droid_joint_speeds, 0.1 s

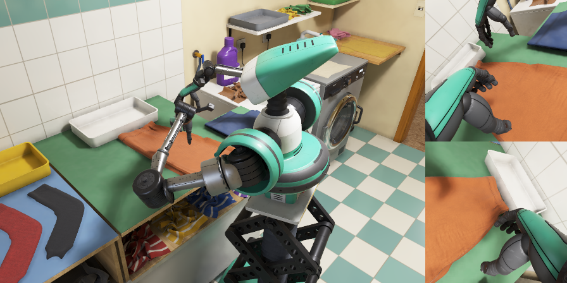R joints 76 63 -61 102 79 -70 14, 544 -244 1003, -9 2 -100, 91 40 -7, 75, tips 15 2 124, 21 92 125, 4 92 125, -13 92 121, -28 94 108. L joints 72 31 -65 119 53 -75 42, 435 -56 1005, 1 -12 -99, -76 64 -9, 75, tips 15 -2 124, 21 -92 126, 4 -92 125, -13 -92 122, -27 -94 108. Torso joints 257. Base. Camera -268 961 1791, 41 -72 -55, -87 -49 0

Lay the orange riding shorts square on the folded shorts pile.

[-0.07, 0.15, 0.00, 0.39, -0.35, 0.02, 0.88, 0.22, 0.000, 0.000, 0.000, 0.000, 0.000, 0.000, 0.000, 0.000, 0.000, 0.000, 0.000, 0.000, 0.000, 0.000, 0.000, 0.03, 0.07, 0.05, -0.11, -0.05, -0.11, 0.13, 0.22, 0.000, 0.000, 0.000, 0.000, 0.000, 0.000, 0.000, 0.000, 0.000, 0.000, 0.000, 0.000, 0.000, 0.000, 0.000, 0.000, 0.000, 0.000, 0.00]
